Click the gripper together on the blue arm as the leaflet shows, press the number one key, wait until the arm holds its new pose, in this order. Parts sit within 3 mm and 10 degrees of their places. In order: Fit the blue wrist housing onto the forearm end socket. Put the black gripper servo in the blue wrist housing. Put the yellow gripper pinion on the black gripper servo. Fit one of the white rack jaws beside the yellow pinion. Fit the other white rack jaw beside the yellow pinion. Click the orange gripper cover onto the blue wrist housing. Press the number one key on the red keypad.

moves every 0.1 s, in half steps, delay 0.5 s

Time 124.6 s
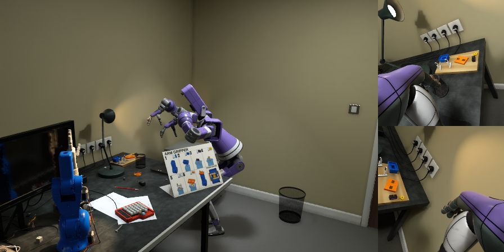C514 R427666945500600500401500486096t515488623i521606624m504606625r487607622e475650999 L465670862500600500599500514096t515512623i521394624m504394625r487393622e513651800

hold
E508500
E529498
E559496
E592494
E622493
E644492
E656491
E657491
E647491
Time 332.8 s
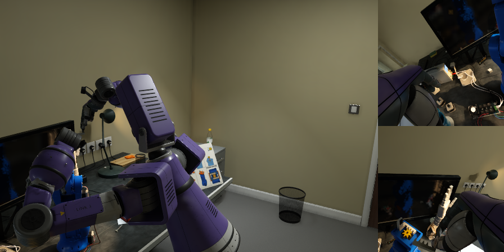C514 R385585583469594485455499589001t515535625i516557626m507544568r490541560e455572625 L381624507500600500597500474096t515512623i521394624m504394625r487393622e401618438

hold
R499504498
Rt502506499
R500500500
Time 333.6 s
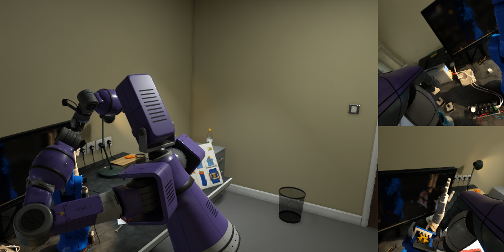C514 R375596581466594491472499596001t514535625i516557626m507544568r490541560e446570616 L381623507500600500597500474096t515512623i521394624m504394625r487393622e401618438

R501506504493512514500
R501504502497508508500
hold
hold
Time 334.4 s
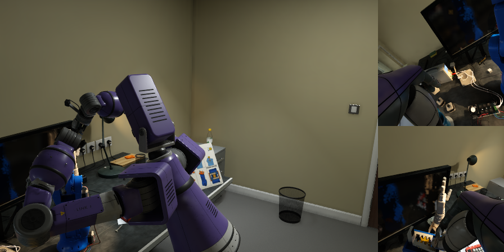C514 R375597582456589491481501598001t515534625i516557626m507544568r490541560e447571618 L381623507500600500597500474096t515512623i521394624m504394625r487393622e401618438

R500506503498490501500
R498508501500494500500
R500506497
R503502495500498500500
R502500496500498494500
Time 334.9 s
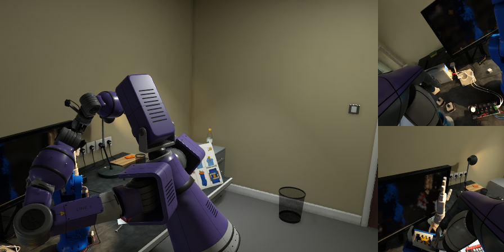C514 R375597582456589490479500598001t515534625i516557626m507544568r490541560e447571618 L381623507500600500597500474096t515512623i521394624m504394625r487393622e401618438

R497500497504500489500
R493500498504500486500
R493500498504500486500
R497504500503502492500
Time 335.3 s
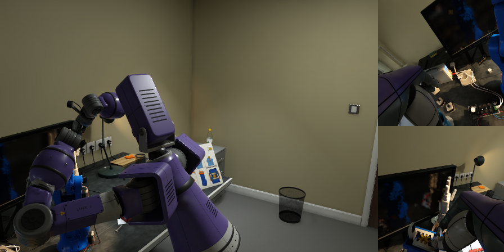C514 R375598582456589488474501597001t515534625i516557626m507544568r490541560e448573620 L381623507500600500597500474096t515512623i521394624m504394625r487393622e401618438

hold
R501506502500502500500
hold
hold
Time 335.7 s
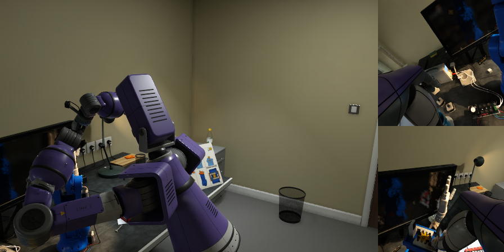C514 R375598581462592489474501596001t515534625i516557626m507544568r490541560e446572618 L381623507500600500597500474096t515512623i521394624m504394625r487393622e401618438

hold
Rt500505498i500495498
Rt500502500i500498500
Rt500499500i500501500
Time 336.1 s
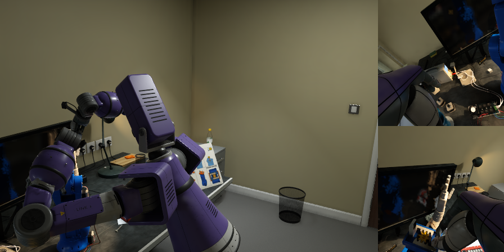C514 R375599581465593491475500597001t515534625i516557626m507544568r490541560e445572617 L381623507500600500597500474096t515512623i521394624m504394625r487393622e401618438

Rt500499500i500501500
Rt500498500i500502500
Rt500498500i500503500
Rt500495500i499506500m500500501r500500501
Rt500494499i499507499m500500502r500499503
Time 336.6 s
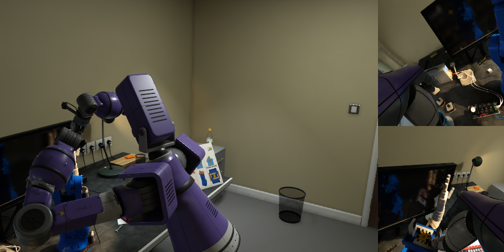C514 R375600581465593491475501597002t515534625i516558626m507544568r490541560e445572617 L381623507500600500597500474096t515512623i521394624m504394625r487393622e401618438

Rt500496499r500499504
Rm500500502r500499504
Ri500501500m500500502r500500503
Rm500500502
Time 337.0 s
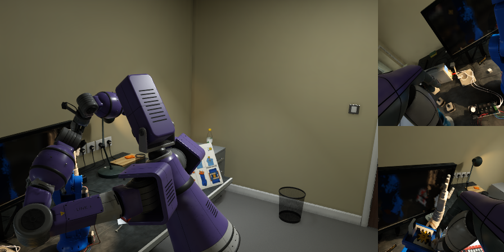C514 R375599581465593491475501597005t515532625i516560626m507544568r490541560e445572617 L381623507500600500597500474096t515512623i521394624m504394625r487393622e401618438

Rm500500502
Rm500500502
hold
R502498499m499500502
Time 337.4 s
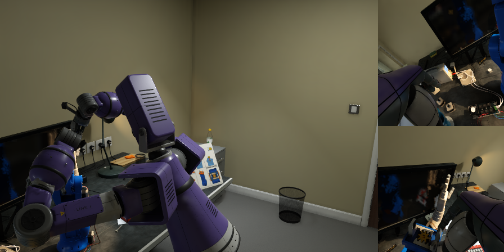C514 R375599581465593491475501597013t515527624i515566625m507544570r490540564e445572617 L381623507500600500597500474096t515512623i521394624m504394625r487393622e401618438

R503494500
R507486502
R508480503e510486499
R511474504t500501500
R514470504500498500500
R519468507503482495500
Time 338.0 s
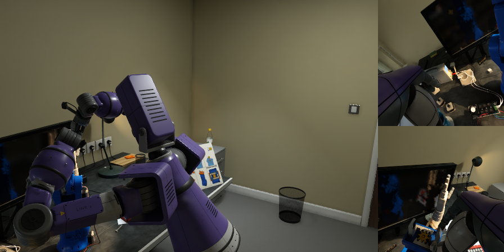C514 R375599581465593490475501597013t515527624i515567626m506543574r490540566e445572617 L381623507500600500597500474096t515512623i521394624m504394625r487393622e401618438

R525466507504462489500
R531474508507452486500
R535482510507450486500
R539490508508450488500
